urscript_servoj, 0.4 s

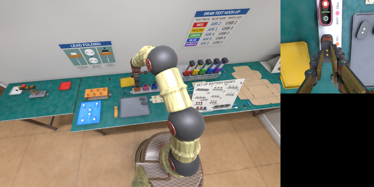R joints -21 30 27 79 0 43 -77, 630 231 108, 0 0 -100, -99 -14 0, 16. Torso joints 255. Base. Camera 47 195 930, 51 0 -86, 1 -100 0
servoj([-0.3663, 0.5305, 0.4754, 1.3860, -0.0005, 0.7454, -1.3419])
rq_move(224)
set_torso([0.255])
set_base([0.000, 0.000, 0.0000])

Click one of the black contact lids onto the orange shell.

servoj([-0.3665, 0.5421, 0.4806, 1.3820, -0.0004, 0.7334, -1.3418])
